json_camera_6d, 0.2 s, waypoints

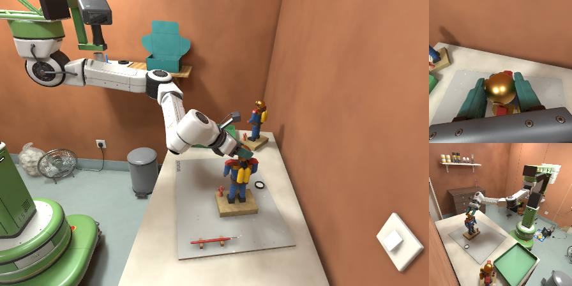R 101 27 773, 70 33 63, 44 50 -75, 46. Base. Camera 699, 6 -84 -53
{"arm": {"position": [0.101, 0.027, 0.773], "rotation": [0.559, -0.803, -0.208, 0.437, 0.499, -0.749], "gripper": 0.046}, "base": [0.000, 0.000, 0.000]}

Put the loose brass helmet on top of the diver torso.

{"arm": {"position": [0.100, 0.028, 0.775], "rotation": [0.563, -0.802, -0.202, 0.436, 0.496, -0.751], "gripper": 0.036}, "base": [0.000, 0.000, 0.000]}
